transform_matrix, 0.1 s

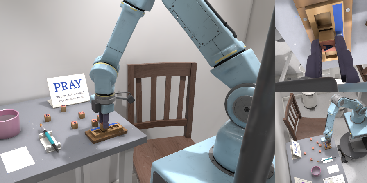R 448 209 849, 0 0 -100, 100 0 0, 19. Camera -230 563 1281, 75 -54 -37, -57 -82 4
matrix: -0.002 1.000 0.002 0.448 1.000 0.002 0.001 0.209 0.001 0.002 -1.000 0.849; gripper: 0.019

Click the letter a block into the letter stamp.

matrix: -0.002 1.000 0.002 0.448 1.000 0.002 0.001 0.209 0.001 0.002 -1.000 0.846; gripper: 0.000
